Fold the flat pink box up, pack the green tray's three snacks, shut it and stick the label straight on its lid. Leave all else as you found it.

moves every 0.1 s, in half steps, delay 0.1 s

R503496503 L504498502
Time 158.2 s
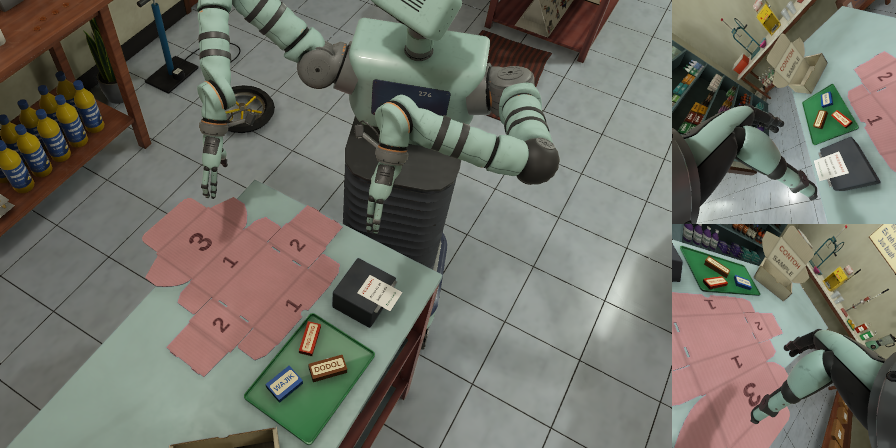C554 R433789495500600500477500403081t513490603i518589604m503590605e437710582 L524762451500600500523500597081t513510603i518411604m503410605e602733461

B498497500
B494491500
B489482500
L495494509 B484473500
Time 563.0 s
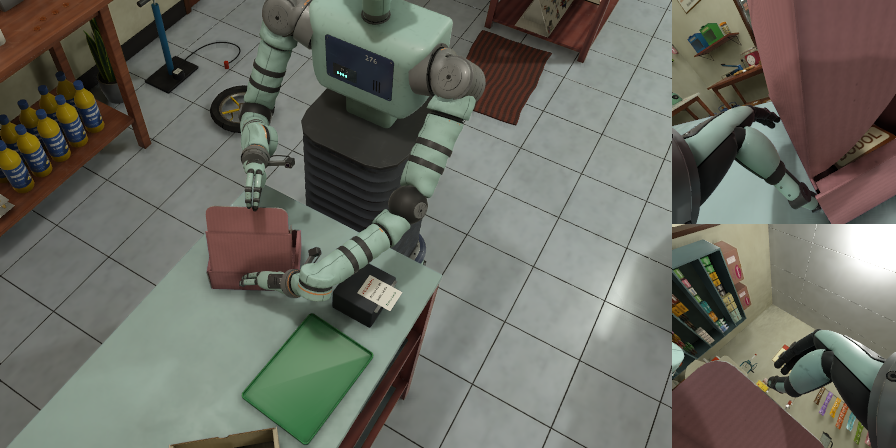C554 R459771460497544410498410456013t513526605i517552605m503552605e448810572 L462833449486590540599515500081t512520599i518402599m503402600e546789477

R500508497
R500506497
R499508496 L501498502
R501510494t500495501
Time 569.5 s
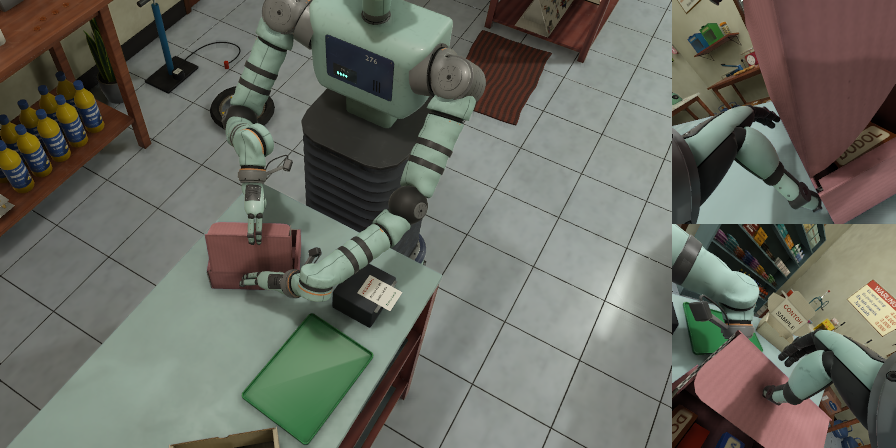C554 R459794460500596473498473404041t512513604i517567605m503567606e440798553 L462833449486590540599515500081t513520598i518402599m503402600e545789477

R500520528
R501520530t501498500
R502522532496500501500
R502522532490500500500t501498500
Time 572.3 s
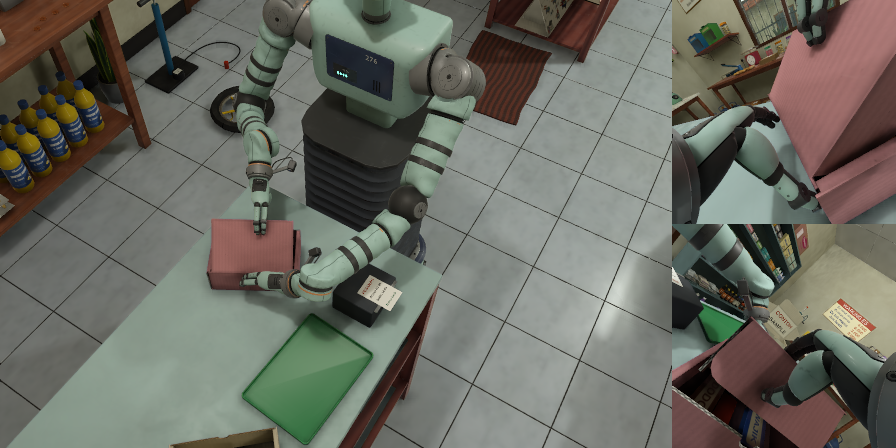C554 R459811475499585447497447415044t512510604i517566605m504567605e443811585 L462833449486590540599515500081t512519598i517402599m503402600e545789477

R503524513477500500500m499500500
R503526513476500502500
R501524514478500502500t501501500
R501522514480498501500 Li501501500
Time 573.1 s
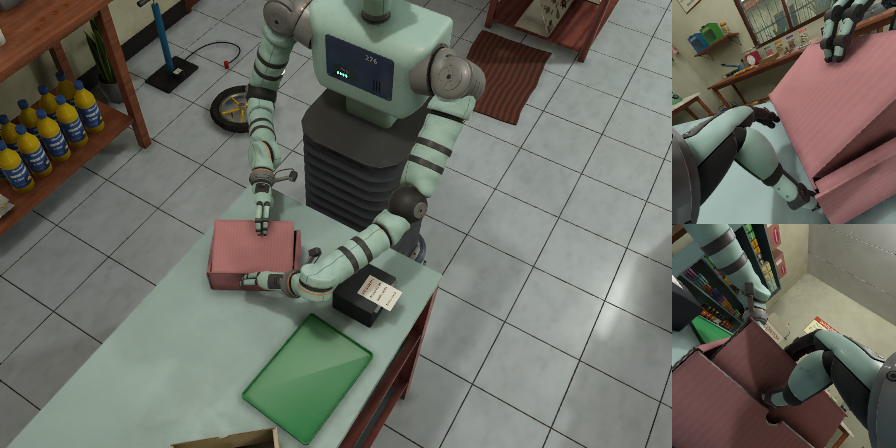C554 R459818478499571430498430429045t512509604i518567605m503567605e449814597 L462833449486590540599515500081t512520598i517402599m503402600e545789477

R501498502t500502500
R501498507506500501500t500501500i500499500
R501498514516500500500t500499500i500501500m500501500 Lt502500501i501500500
R501496517520500499500t500498500i500501500m500501500
R501498517520500499500t500498500i500502500m500502500 Lt500499500
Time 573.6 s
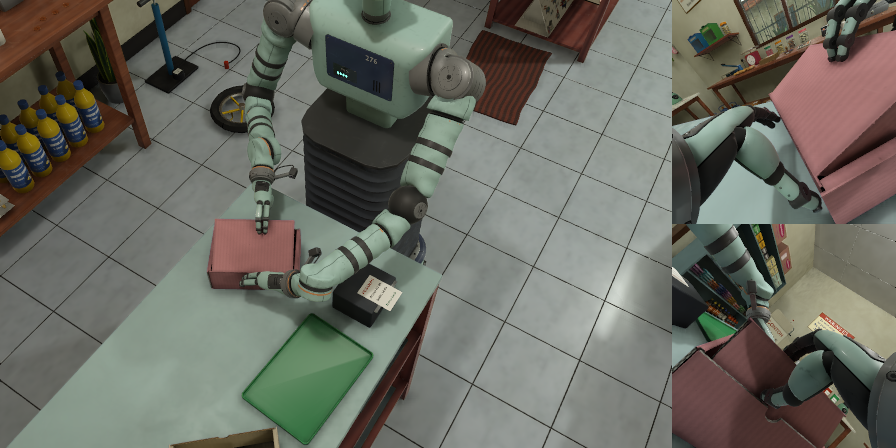C554 R459818481499578437498437422048t512509604i518569605m503569605e446813597 L462833449486590540599515500081t514520599i518402599m503402600e545789477

R500500513523500500500t500497500i500502500m500502500
R502500509528500500500t500494500i500506500m500506500
R502502509530500499500t500495500i500506500m500506500
R501502507530500499500i500505500m500505500
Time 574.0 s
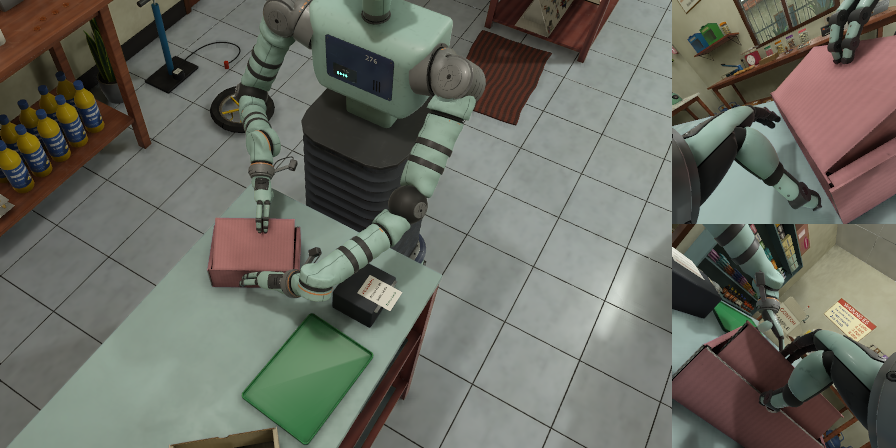C554 R459819484499589454497454411059t512504604i518575605m503575605e442811593 L462833449486590540599515500081t513519598i518402599m503402600e545789477

R501504504530500499500t501499500i500503500
R501504502530500499500i500501500m501501500
R501504502531500500500m501500500
R501504502531500500500i500499500m501499500e488488453
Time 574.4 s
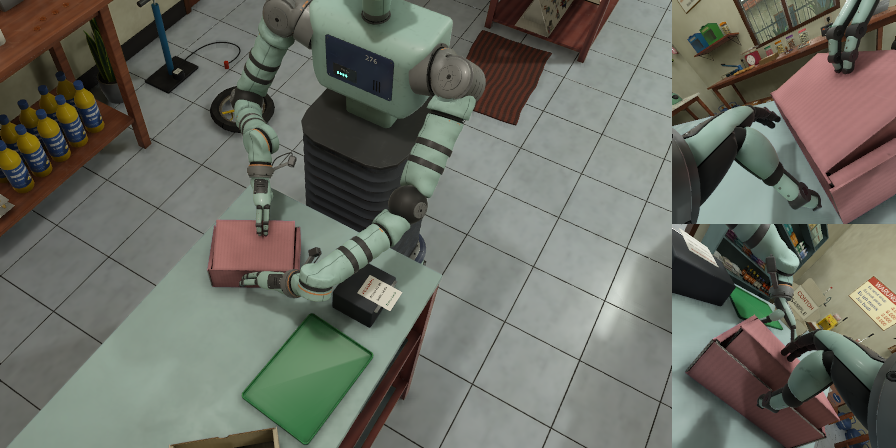C554 R459820485500597475497475403063t513503604i518578605m504579605e440810584 L462833449486590540599515500081t513519598i518402599m503402600e545789477

R501504502531500500500i500498500m500498500
R501504502531500500500i500498500m500497500
R501504502530500499500
R501504502530500499500i500499500m500496500 L503494500
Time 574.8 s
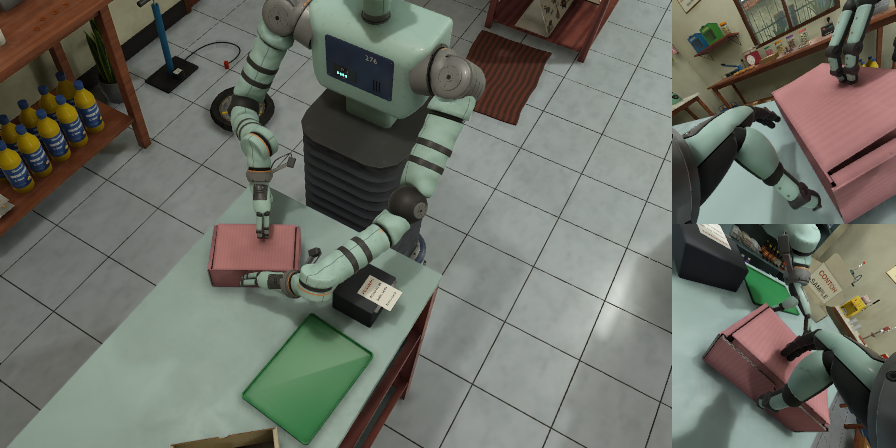C554 R459822486500600499497499400062t513503604i518576605m504578605e439807574 L462833449486590540599515500081t513519598i518402599m503402600e545789477

R500502500518500501500 L505476491
R500496500506500501500m500497500 L512456483
R501474502 L521438488
R501450502m499500500 L530424496
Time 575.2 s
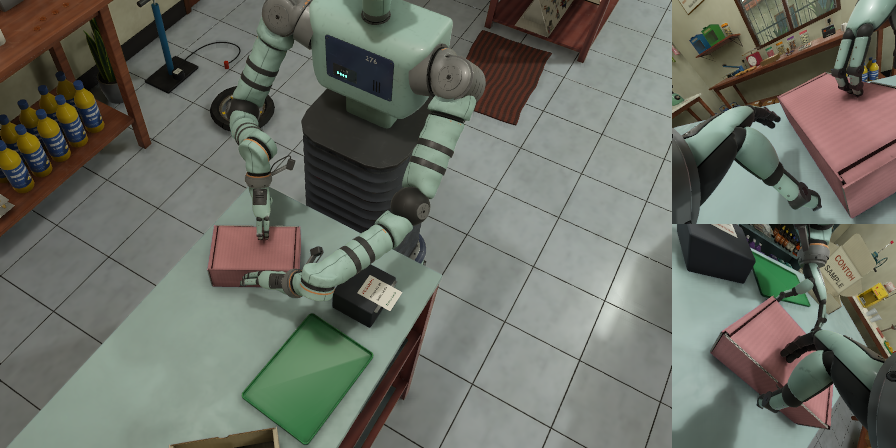C554 R459819486500600507497507400060t513503604i518576605m504574605e439806570 L465822446486591540599515501081t513519598i518402599m503402600e549788474

R503442503m500501500 L535420502
R501446502 L535426502
R500466500 L520454502
R501486502 L507482502
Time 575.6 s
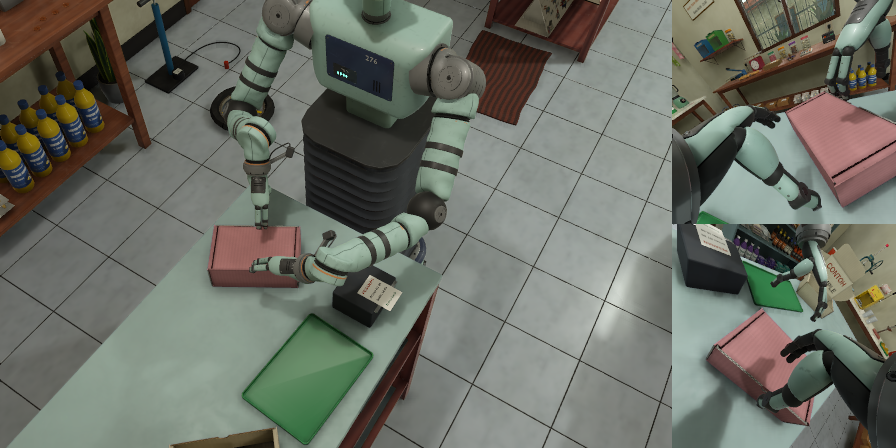C554 R459810486500600507497507400060t513503604i518576605m504575605e438804565 L471810446486591540599515501081t513519598i518402599m503402600e556787471

hold
L500498503500502500500
L500498503
hold
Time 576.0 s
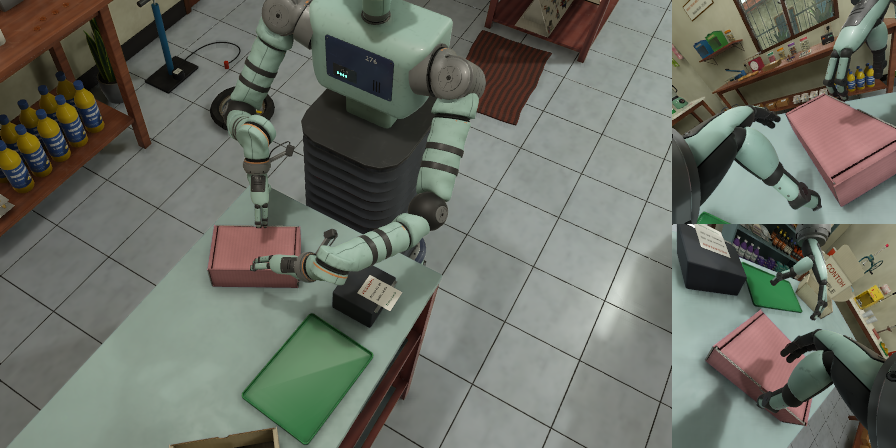C554 R459810486500600507497507400060t513503604i518576605m504575605e438803565 L471810446486590540599515500081t513519598i518402599m503402600e556787471

hold
hold
R500498503
L498496501
R498498501
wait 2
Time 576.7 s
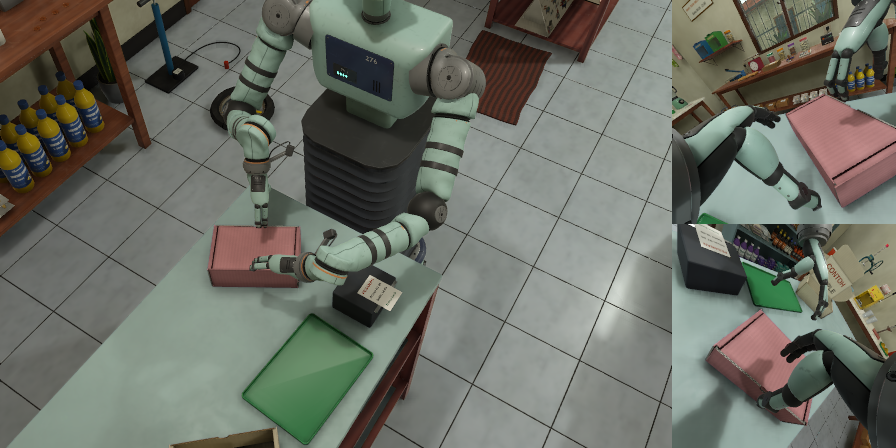C554 R459810486500600507497507400060t513503604i518576605m504575605e438803565 L471810446486590540599515500081t513519598i518402599m503402600e556787470

hold
B499503498
B496512492
R504496502 B492524483
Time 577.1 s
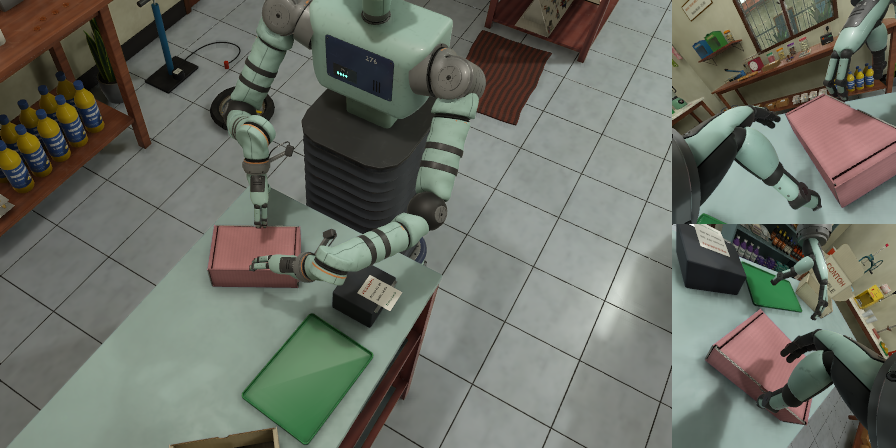C554 R459810486501600507496507400060t513503604i518576605m504575605e440803565 L470810446487591540599515499081t513519598i518402599m503402600e557787470

B489536474
L514496499 B486546468
B484554464
B483557461
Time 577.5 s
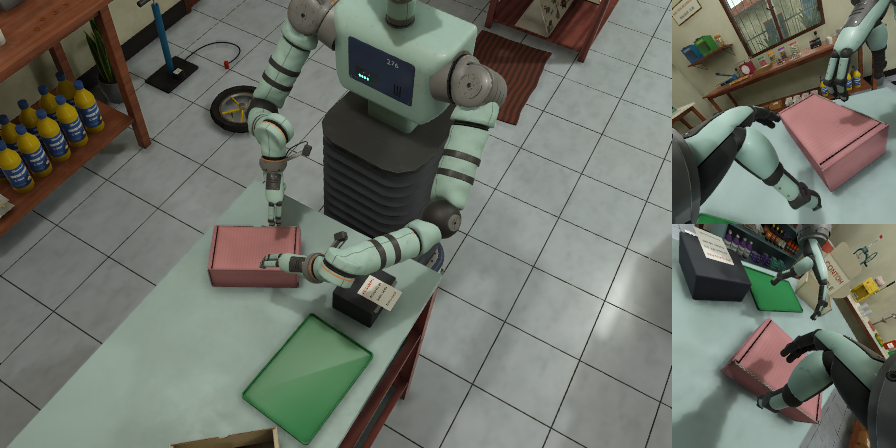C554 R473810487501600507487507401060t513503604i518576605m504575605e460803568 L480810446490591541598515489081t513519598i518402599m503402600e567787462

B483558459
B483556461
B485550466
B487542471
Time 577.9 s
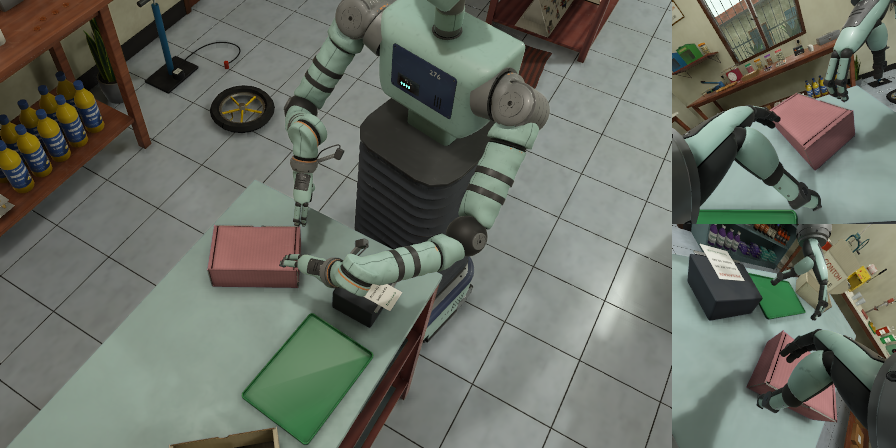C554 R488810487501600507475507403060t513503604i518576605m504575605e485803569 L491810445495590542596516478081t513519598i518402599m503402600e578787451

B490532478
B494519486
B498507495
hold
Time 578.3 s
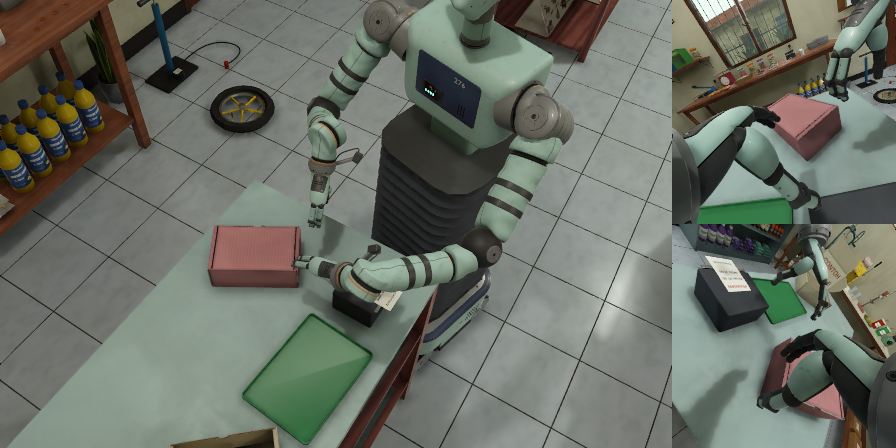C554 R494810486502600507471507405060t513503604i518576605m504575605e494803569 L495810444497590543595516473081t513519598i518402599m503402600e582786446

hold
hold
hold
hold
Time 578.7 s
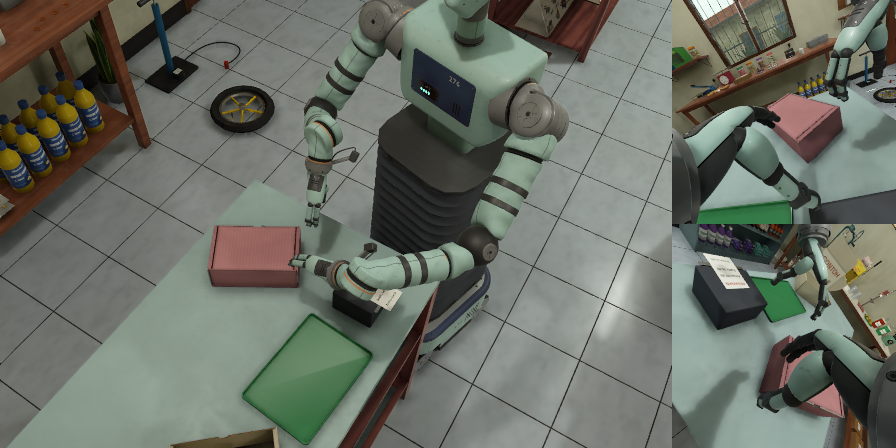C554 R493810486502600507471507405060t513503604i518576605m504575605e494803568 L494810445497591542595515474081t513519598i518402599m503402600e583787446

hold
hold
hold
hold
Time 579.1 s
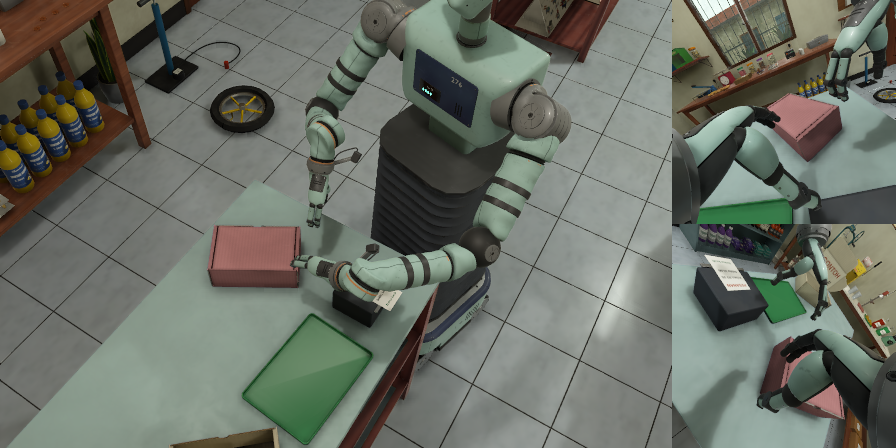C554 R493810486502600507471507405060t513503604i518576605m504575605e494803568 L494810444497590542595515474081t513519598i518402599m503402600e583787446

L522498495498502507500t500497502i499503502m500504502
L542498489497502513500t500492505i499508505m500510505
L548498489497502515500t500489505i500511506m500512504
L548500489497502515500t500490504i500514504m500512503
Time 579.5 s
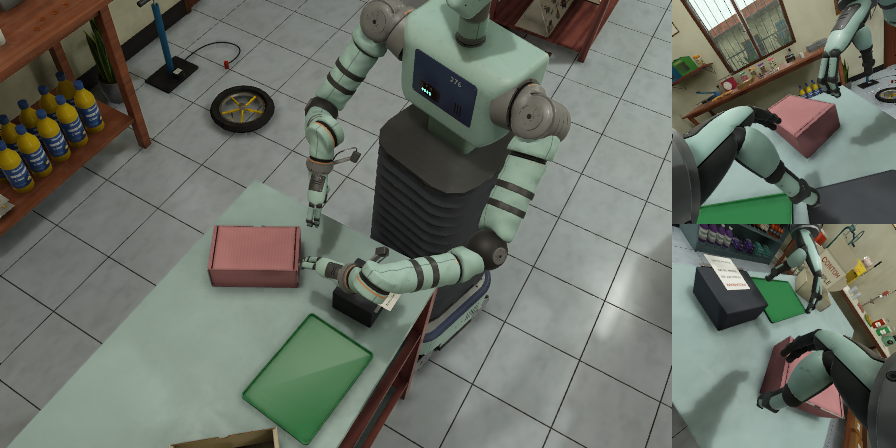C554 R493810486502600507471507405060t513503604i518576605m504575605e494803568 L500810443491591541593522472081t513513602i518408603m503410604e590791446

L545500489497502515500t500488502i500513502m500511501
L545500489497504515500i500510500m500512500
L545500489499504514500i500511500m500512500
L545500489499502514500t500497500i500512500m500512500
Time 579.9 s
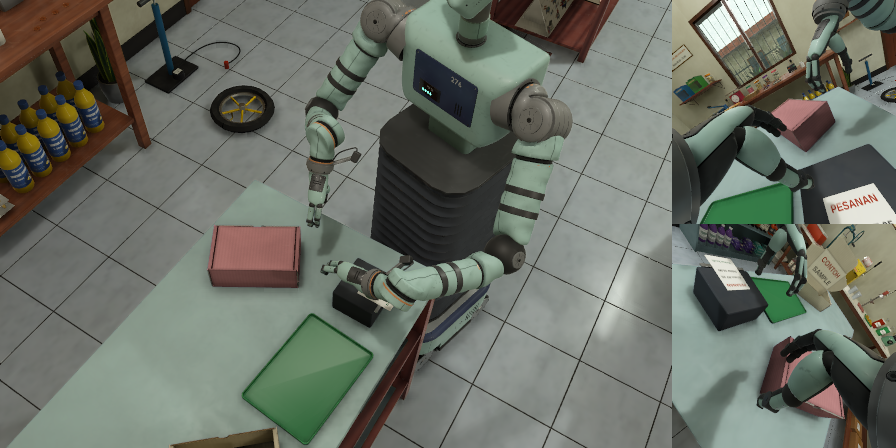C554 R493810486502600507471507405060t513503604i518576605m504575605e494803568 L510811439481590539590532470065t513501604i518424605m503424605e601796447

L545500489497502515500t500493500i500513500m500512500
L545500489497504515500t500488500i500512500m500512500
L545500489499504514500t500488500i500511500m500512500
L545500489499502514500t500489500i500505500m500505500
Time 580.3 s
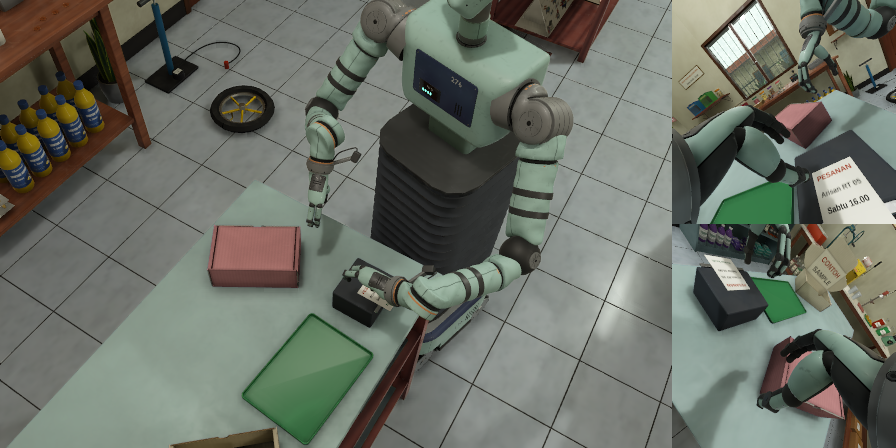C554 R493810486502600507471507405060t513503604i518576605m504575605e494803568 L520812437471588538585542467040t513491605i518439605m503439605e610799449

L545500489496502514500t500489500i500504500m500505500
L545500489496502514500t500493500i500501500m500501500
L545500489497504515500t500493499i500507499m500505499e527512517
L544500490497504515500t500499500i500501500m500501500
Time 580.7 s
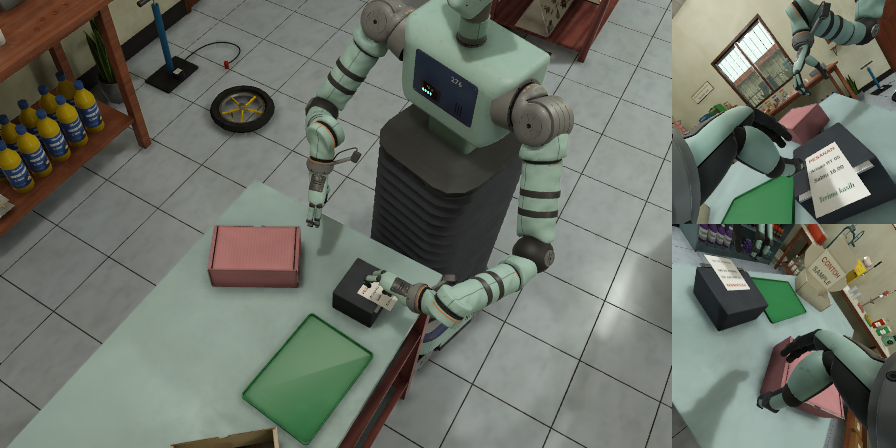C554 R493810486502600507471507405060t513503604i518576605m504575605e494803568 L530812434461585536579551464025t513481604i518443605m503443605e618802452

L542500489497502515500t500498500i500501500
L544502488499502514500t501487497i500507498m500503499
L545502489499504514500t500498500i500499500m500499500
L544500490497504515500
